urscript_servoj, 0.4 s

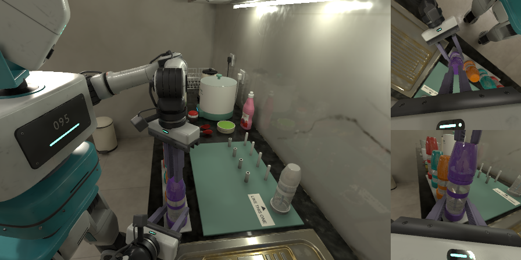R joints 55 49 -88 114 -75 11 -49, 403 36 57, 21 91 -35, 97 -23 0, 53. L joints 105 20 -87 100 -75 95 -39, 402 35 204, 1 0 -100, -87 50 -1, 14. Torso joints 386. Base. Camera 498 -359 589, -9 86 -51, 99 12 3
servoj([0.9540, 0.8587, -1.5443, 1.9943, -1.3158, 0.1942, -0.8508]) # right
rq_move(149) # right
servoj([1.8289, 0.3477, -1.5132, 1.7486, -1.3124, 1.6635, -0.6727]) # left
rq_move(227) # left
set_torso([0.386])
set_base([0.000, 0.000, 0.0000])

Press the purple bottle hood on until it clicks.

servoj([0.9546, 0.8566, -1.5421, 1.9913, -1.3137, 0.1966, -0.8510]) # right
rq_move(167) # right
servoj([1.8049, 0.3480, -1.5352, 1.7544, -1.3335, 1.6452, -0.6734]) # left
set_torso([0.384])
set_base([0.000, 0.000, -0.0001])
